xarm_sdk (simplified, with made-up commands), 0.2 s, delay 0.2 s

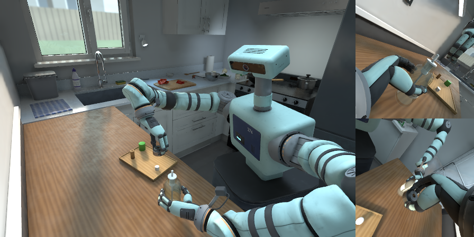R 497 48 170, 0 -1 -100, -39 92 -1, 29, tips 13 18 104, 20 60 105, 5 59 105. L 472 149 79, 1 -99 -17, -100 0 0, 48, tips 13 -9 104, 18 -69 105, 3 -70 106. Base. Camera 585 565 525, -26 -87 -42, -96 28 2
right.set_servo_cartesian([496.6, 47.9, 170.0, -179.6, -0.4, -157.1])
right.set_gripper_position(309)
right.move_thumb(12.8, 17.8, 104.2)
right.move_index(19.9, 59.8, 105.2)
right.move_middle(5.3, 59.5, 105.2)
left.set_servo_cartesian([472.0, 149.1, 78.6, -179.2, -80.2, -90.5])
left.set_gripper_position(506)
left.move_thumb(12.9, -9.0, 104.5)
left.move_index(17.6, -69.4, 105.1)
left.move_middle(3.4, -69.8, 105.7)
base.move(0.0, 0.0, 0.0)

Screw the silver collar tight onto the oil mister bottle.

right.set_servo_cartesian([476.9, 130.4, 173.5, -180.0, 0.0, -142.3])
right.set_gripper_position(155)
right.move_thumb(14.1, 41.2, 97.2)
right.move_index(18.3, 48.1, 102.2)
right.move_middle(5.2, 48.2, 101.3)
left.set_servo_cartesian([472.2, 149.5, 77.0, -179.9, -80.0, -89.8])
left.set_gripper_position(348)
left.move_thumb(13.0, -43.9, 94.7)
left.move_index(16.8, -45.9, 100.3)
left.move_middle(3.4, -56.8, 103.5)
base.move(-0.1, -0.1, 0.0)
